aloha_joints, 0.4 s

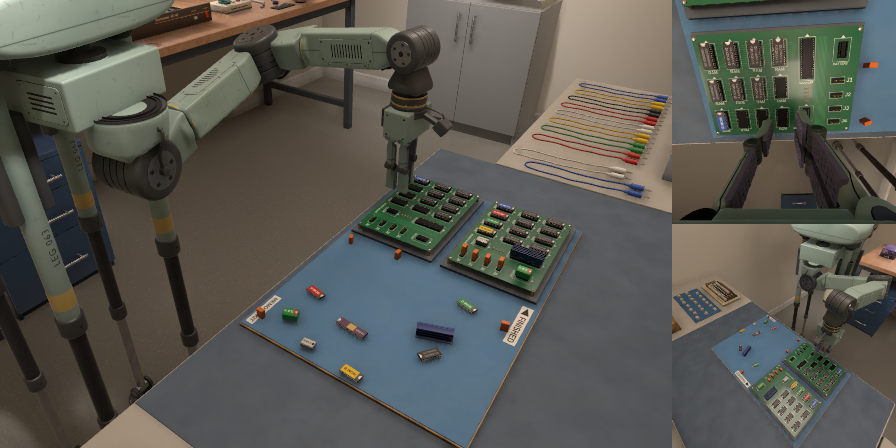R joints -88 105 76 102 73 100 -5, 618 276 88, 0 1 -100, -21 -98 -1, 27. Torso joints 591. Base. Camera 877 -584 585, -35 75 -56, 90 43 1
[-1.543, 1.836, 1.327, 1.780, 1.268, 1.745, -0.079, 0.22, 0.591, 0.000, 0.000, 0.000]

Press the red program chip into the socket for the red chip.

[-1.477, 1.869, 1.282, 2.017, 1.181, 1.692, -0.327, 0.22, 0.591, 0.000, 0.000, 0.000]
